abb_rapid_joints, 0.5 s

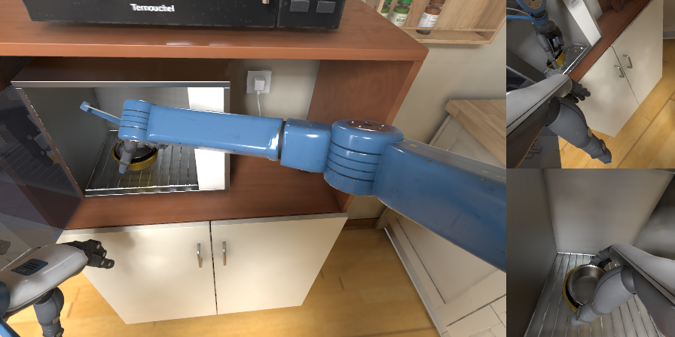R joints 69 -14 -87 57 27 -66 109, 816 379 881, 14 42 -90, 95 -31 0, 116, tips 22 -6 178, 33 134 179, 9 129 178, -14 61 79, -31 59 72. L joints -39 43 25 135 52 -61 -6, 423 439 815, 1 0 -100, -94 34 -1, 136, tips 21 16 175, 30 -149 177, 6 -149 178, -18 -150 173, -40 -147 146. Torso joints 399. Camera 166 146 1445, 70 -13 -71, -12 -99 6
T_ROB_R: MoveAbsJ [68.9,-14.3,-86.6,57.0,26.9,-65.6,108.9], vmax, fine, tool0;
T_ROB_R: g_MoveTo 116.2;
T_ROB_R: Set_thumb [21.6,-5.8,177.7];
T_ROB_R: Set_index [33.2,134.1,178.6];
T_ROB_R: Set_middle [8.9,129.2,178.0];
T_ROB_R: Set_ring [-14.0,60.9,79.3];
T_ROB_R: Set_little [-30.9,59.1,72.3];
T_ROB_L: MoveAbsJ [-39.3,42.8,25.3,134.6,52.1,-61.0,-5.7], vmax, fine, tool0;
T_ROB_L: g_MoveTo 136.3;
T_ROB_L: Set_thumb [21.4,15.5,175.3];
T_ROB_L: Set_index [29.9,-148.5,176.9];
T_ROB_L: Set_middle [5.7,-149.1,177.9];
T_ROB_L: Set_ring [-17.8,-149.9,172.6];
T_ROB_L: Set_little [-39.9,-147.1,145.8];
Set_torso [398.9];

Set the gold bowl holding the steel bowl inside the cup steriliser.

T_ROB_R: MoveAbsJ [68.1,-14.5,-86.9,56.0,26.2,-64.8,109.1], vmax, fine, tool0;
T_ROB_R: g_MoveTo 101.6;
T_ROB_R: Set_thumb [22.3,5.5,179.7];
T_ROB_R: Set_index [32.9,126.9,179.5];
T_ROB_R: Set_middle [9.0,123.5,177.9];
T_ROB_R: Set_ring [-14.4,60.6,79.4];
T_ROB_R: Set_little [-30.0,58.8,73.2];
T_ROB_L: Set_thumb [21.3,15.5,175.3];
T_ROB_L: Set_index [29.9,-148.5,177.0];
T_ROB_L: Set_middle [5.6,-149.0,177.9];
